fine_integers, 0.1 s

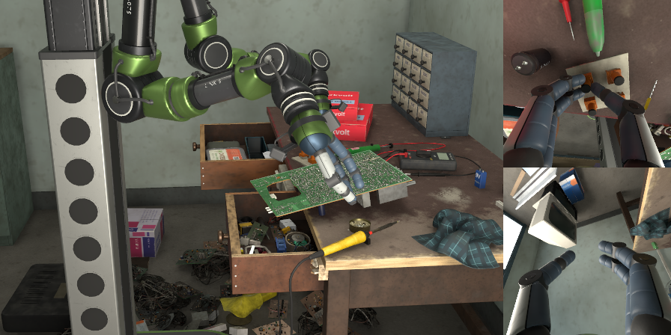R 404 -465 225, 55 -15 -82, 26 96 0, 34, tips 0 -26 145, 12 25 146, -12 25 146. L 467 341 36, 0 0 -100, 11 -99 0, 7, tips 0 13 146, 12 -11 147, -12 -10 147. Base. Camera 198 -1480 637, 4 94 -34, 100 -4 -1
40441,-46498,22524,3379,25166,-1093,3401,0,-2628,14541,1151,2470,14632,-1151,2497,14620,46741,34150,3612,-31346,-1723,-60,682,0,1338,14552,1152,-1116,14666,-1151,-992,14708,0,0,0

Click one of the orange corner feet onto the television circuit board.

40457,-46488,22524,3381,25167,-1088,3397,0,-2612,14529,1151,2480,14627,-1152,2506,14615,46720,34122,3540,-31356,-1721,-42,0,0,469,14254,1151,-675,14513,-1151,-343,14454,7,0,0
